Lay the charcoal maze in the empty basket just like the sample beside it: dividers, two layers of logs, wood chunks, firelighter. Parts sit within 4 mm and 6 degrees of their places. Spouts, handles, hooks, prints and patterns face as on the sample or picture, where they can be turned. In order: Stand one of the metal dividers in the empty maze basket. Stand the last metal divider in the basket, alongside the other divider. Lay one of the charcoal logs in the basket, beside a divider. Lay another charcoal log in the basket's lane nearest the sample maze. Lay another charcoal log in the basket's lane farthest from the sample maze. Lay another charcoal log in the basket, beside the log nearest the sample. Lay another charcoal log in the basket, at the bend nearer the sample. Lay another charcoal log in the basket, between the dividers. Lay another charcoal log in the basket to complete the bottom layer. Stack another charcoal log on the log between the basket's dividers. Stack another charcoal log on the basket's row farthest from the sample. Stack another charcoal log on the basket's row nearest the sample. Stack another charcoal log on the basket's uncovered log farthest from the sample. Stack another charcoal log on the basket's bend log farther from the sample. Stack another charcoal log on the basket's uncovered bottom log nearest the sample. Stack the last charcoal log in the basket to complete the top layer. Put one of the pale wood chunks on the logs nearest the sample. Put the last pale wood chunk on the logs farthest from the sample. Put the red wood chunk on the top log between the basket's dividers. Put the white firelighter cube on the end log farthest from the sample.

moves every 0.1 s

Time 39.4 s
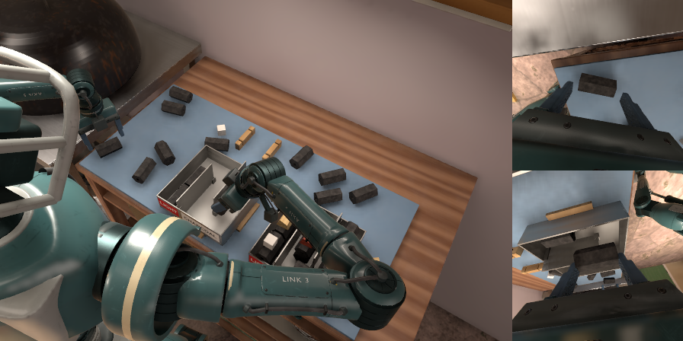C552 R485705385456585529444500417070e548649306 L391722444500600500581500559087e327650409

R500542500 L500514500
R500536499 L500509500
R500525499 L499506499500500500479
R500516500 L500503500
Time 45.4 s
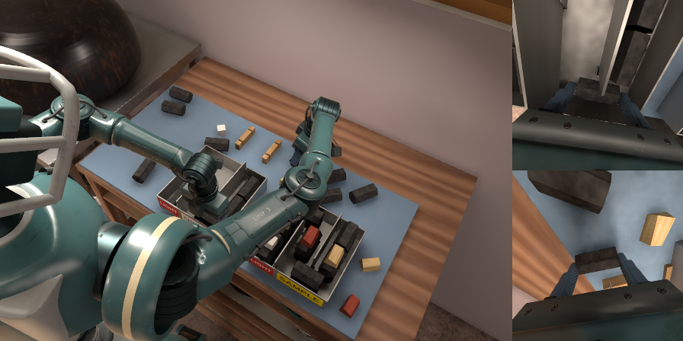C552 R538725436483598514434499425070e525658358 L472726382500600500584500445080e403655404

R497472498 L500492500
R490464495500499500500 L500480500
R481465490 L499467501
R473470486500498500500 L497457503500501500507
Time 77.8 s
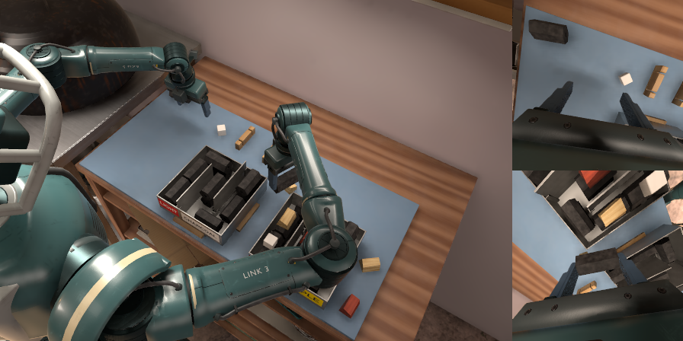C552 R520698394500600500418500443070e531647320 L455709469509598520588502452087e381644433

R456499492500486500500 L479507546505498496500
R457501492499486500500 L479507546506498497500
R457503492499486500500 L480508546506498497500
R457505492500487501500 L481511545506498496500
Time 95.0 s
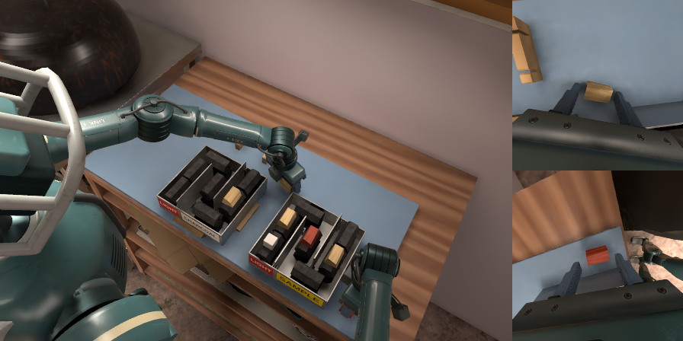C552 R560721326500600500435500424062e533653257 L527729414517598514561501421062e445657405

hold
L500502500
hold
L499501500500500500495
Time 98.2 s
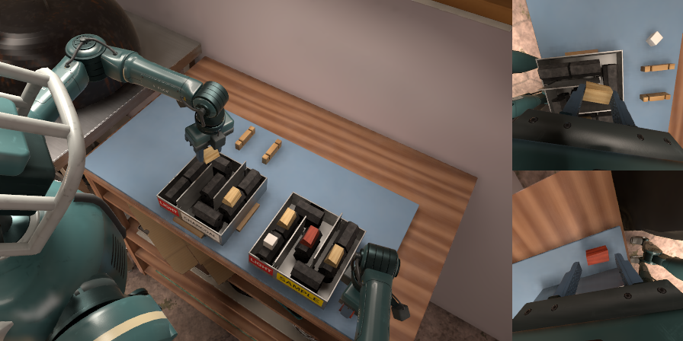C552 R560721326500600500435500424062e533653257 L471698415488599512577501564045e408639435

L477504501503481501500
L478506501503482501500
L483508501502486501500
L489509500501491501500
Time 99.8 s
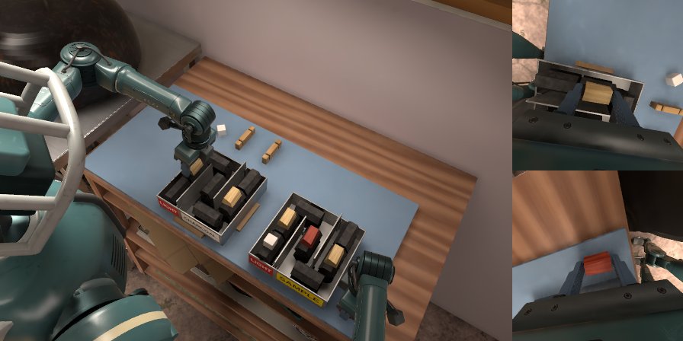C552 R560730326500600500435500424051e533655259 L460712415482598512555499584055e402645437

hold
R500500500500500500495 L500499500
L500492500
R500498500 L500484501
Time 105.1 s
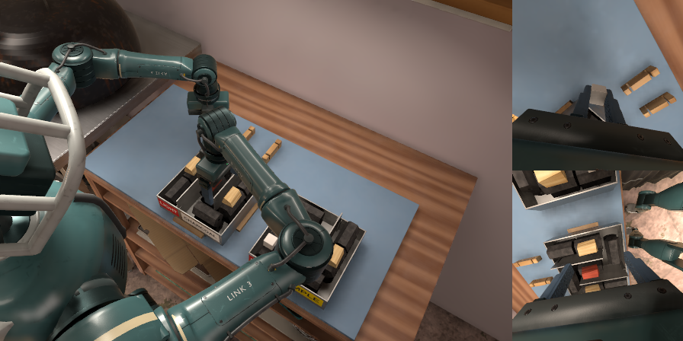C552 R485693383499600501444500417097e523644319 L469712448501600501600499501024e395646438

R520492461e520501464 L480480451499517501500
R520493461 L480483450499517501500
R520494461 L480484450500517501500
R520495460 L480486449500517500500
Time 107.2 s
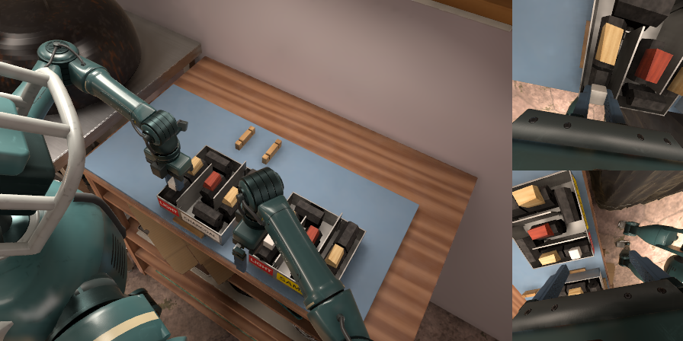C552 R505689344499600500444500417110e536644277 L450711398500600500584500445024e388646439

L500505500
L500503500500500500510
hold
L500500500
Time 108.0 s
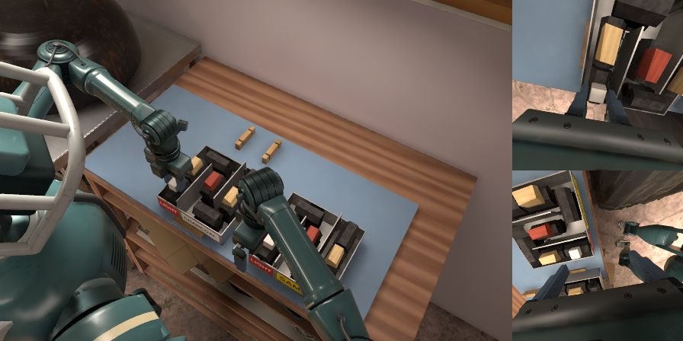C552 R505689344499600500444500417110e536644277 L450709398500600500584500445034e388646439

L497470504
L494465509500500500540
L488470520500500500540
L483478529500500501540
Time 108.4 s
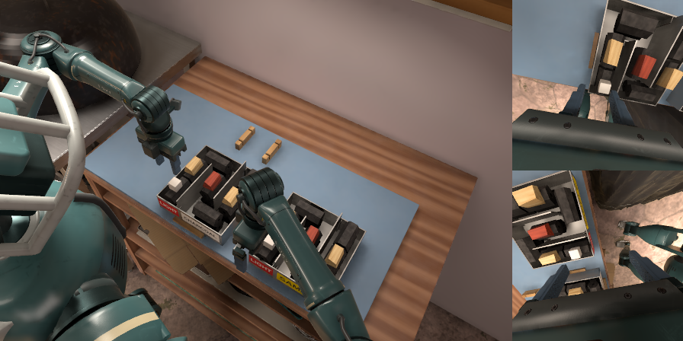C552 R505689344499600500444500417110e536644277 L447696405501600501584500445049e382640439

L480483534500500501540
L480486535500500500540
L479488536500500500540
L479490534500500500539
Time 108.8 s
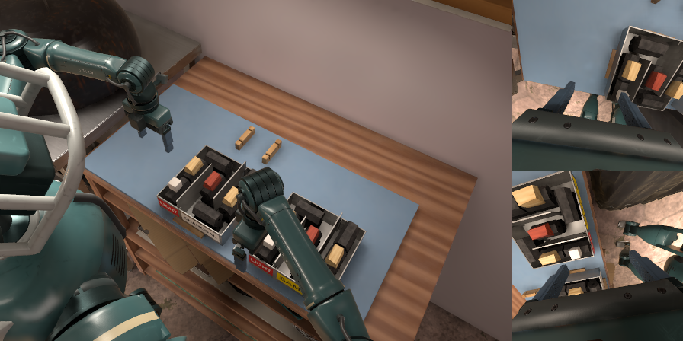C552 R505689344499600500444500417110e536644277 L437690419500600500584500445085e366638437

L484495526
L489500518
L495501509
hold
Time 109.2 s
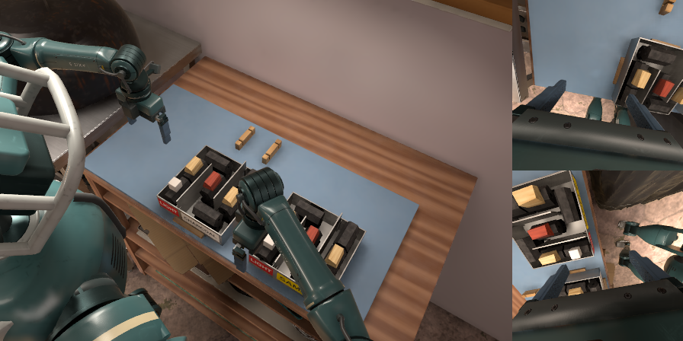C552 R505689344499600500444500417110e536644277 L433690426500600500584500445110e359638435

hold
hold
hold
hold
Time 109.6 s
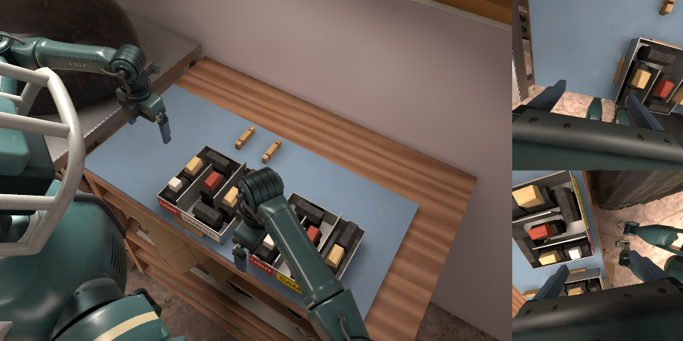C552 R505689344499600500444500417110e536644277 L433690426500600500584500445110e359638435

hold
hold
hold
hold
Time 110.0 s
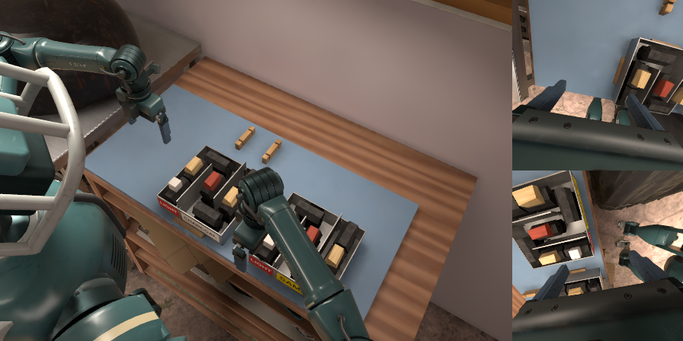C552 R505689344499600500444500417110e536644277 L433690426500600500584500445110e359638435

done
